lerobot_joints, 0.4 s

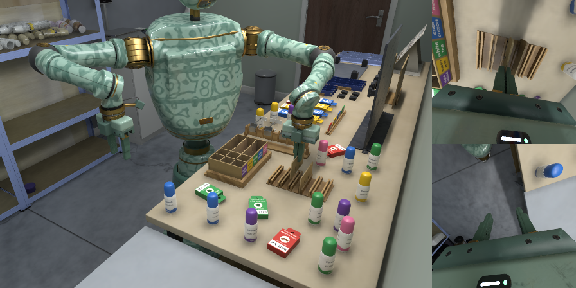R joints 121 72 -119 114 -115 98 -111, 410 -369 187, 0 1 -100, 86 52 0, 51. L joints 91 34 -97 86 115 -95 28, 530 189 105, 1 0 -100, 80 60 1, 2. Torso joints 354. Base. Camera 1355 -420 697, -82 31 -48, 37 93 -2
{"right_j1.pos": 121.3, "right_j2.pos": 72.3, "right_j3.pos": -119.4, "right_j4.pos": 114.4, "right_j5.pos": -114.9, "right_j6.pos": 98.4, "right_j7.pos": -111.4, "right_grip.pos": 46, "left_j1.pos": 91.2, "left_j2.pos": 34.5, "left_j3.pos": -97.2, "left_j4.pos": 85.9, "left_j5.pos": 114.8, "left_j6.pos": -95.1, "left_j7.pos": 27.8, "left_grip.pos": 2, "t1.pos": 354.4, "forward.pos": 0.0, "left.pos": 0.0, "turn_left.pos": 0.0}

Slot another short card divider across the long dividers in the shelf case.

{"right_j1.pos": 121.4, "right_j2.pos": 72.4, "right_j3.pos": -119.4, "right_j4.pos": 114.4, "right_j5.pos": -114.9, "right_j6.pos": 98.4, "right_j7.pos": -111.4, "right_grip.pos": 46, "left_j1.pos": 96.8, "left_j2.pos": 35.7, "left_j3.pos": -95.2, "left_j4.pos": 89.2, "left_j5.pos": 122.0, "left_j6.pos": -102.3, "left_j7.pos": 22.4, "left_grip.pos": 0, "t1.pos": 354.4, "forward.pos": 0.0, "left.pos": 0.0, "turn_left.pos": 0.0}
